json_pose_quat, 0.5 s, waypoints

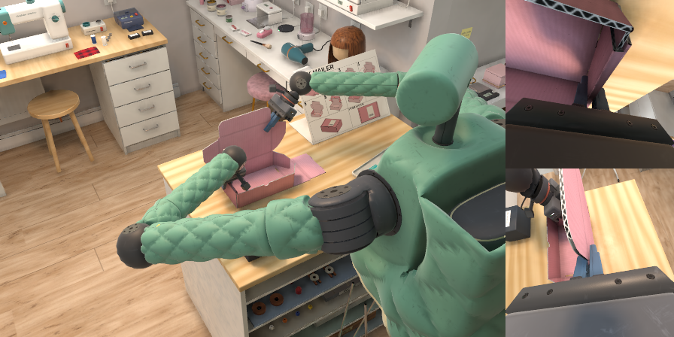R 834 11 197, 3 71 -71, 100 1 4, 3. L 786 217 41, 44 0 -90, -1 100 0, 9. Base. Camera -520 751 1251, 70 -35 -63, -48 -88 -4
{"right": {"position": [0.834, 0.011, 0.197], "rotation": [0.257, -0.645, -0.661, -0.284], "gripper": 0.003}, "left": {"position": [0.786, 0.217, 0.041], "rotation": [0.225, -0.005, 0.974, -0.001], "gripper": 0.009}, "base": [0.000, 0.000, 0.000]}

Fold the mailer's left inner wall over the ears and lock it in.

{"right": {"position": [0.832, 0.010, 0.195], "rotation": [0.266, -0.641, -0.667, -0.272], "gripper": 0.000}, "left": {"position": [0.799, 0.218, 0.013], "rotation": [0.224, 0.002, 0.975, -0.001], "gripper": 0.008}}
